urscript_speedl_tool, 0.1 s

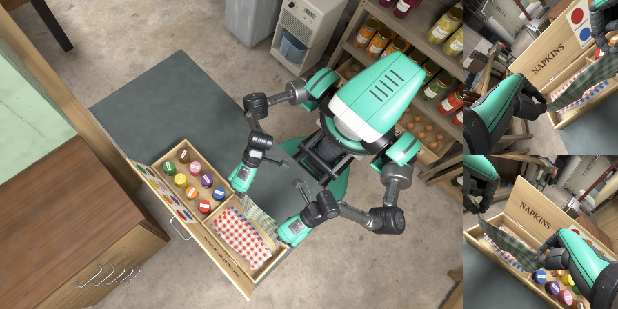R 93 1018 264, 7 99 -13, -58 -6 -81, 0, tips 15 43 125, 16 57 125, 7 45 62, -10 43 56, -22 42 51. L 213 1020 129, -4 100 -3, 81 5 59, 0, tips 12 -36 124, 18 -48 125, 6 -45 63, -10 -43 56, -22 -42 51. Base. Camera 1264, 4 93 37, 100 -5 0

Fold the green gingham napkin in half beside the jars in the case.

speedl(in_tool([-0.002, -0.001, 0.019, 0.00, 0.00, 0.00]), a=5) # right
rq_move(254) # right
set_thumb([0.000, 0.000, 0.000]) # right
set_index([0.000, 0.000, 0.000]) # right
set_middle([0.000, 0.000, 0.000]) # right
set_ring([0.000, 0.000, 0.000]) # right
set_little([0.000, 0.000, 0.000]) # right
speedl(in_tool([0.008, 0.007, 0.029, 0.00, 0.00, 0.00]), a=5) # left
rq_move(255) # left
set_thumb([0.000, 0.000, 0.000]) # left
set_index([0.000, 0.000, 0.000]) # left
set_middle([0.000, 0.000, 0.000]) # left
set_ring([0.000, 0.000, 0.000]) # left
set_little([0.000, 0.000, 0.000]) # left
set_base([0.000, 0.000, 0.00])
